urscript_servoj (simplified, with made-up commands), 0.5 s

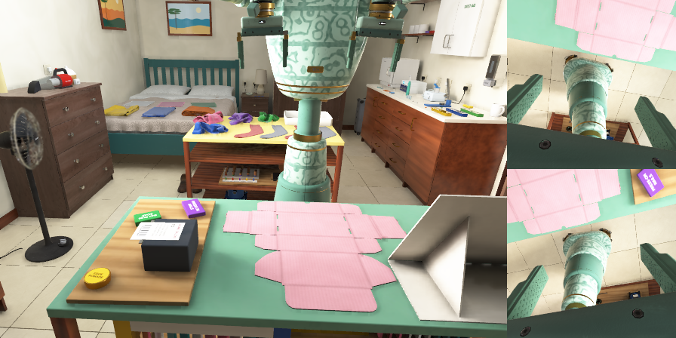R joints 89 39 -92 99 121 -102 88, 454 -169 1263, 0 5 -100, 6 -100 -5, 110. L joints 91 35 -95 101 121 -99 100, 437 133 1263, 0 -5 -100, 5 -100 5, 110. Torso joints 613. Base. Camera 1405 -90 1325, -92 -10 -37, -11 99 1
right: servoj([1.5460, 0.6782, -1.6028, 1.7244, 2.1153, -1.7808, 1.5424])
right: rq_move(0)
left: servoj([1.5848, 0.6043, -1.6554, 1.7629, 2.1174, -1.7346, 1.7379])
left: rq_move(0)
set_torso([0.613])
set_base([0.000, 0.000, 0.0000])

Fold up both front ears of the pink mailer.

right: servoj([1.5567, 0.6818, -1.6215, 1.7359, 2.1049, -1.7595, 1.5402])
left: servoj([1.5997, 0.6065, -1.6762, 1.7727, 2.1092, -1.7105, 1.7334])
set_torso([0.564])
